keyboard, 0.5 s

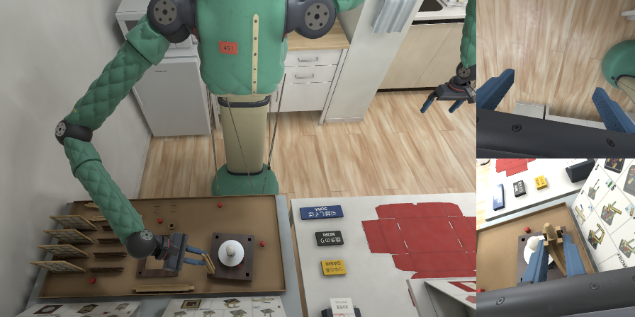R -149 903 224, 82 57 -7, -9 0 -100, 21. L 838 830 818, 0 100 0, -100 0 2, 110. Base. Camera 1146, -3 82 57, 100 3 0

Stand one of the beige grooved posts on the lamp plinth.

R> f12 w1 x21
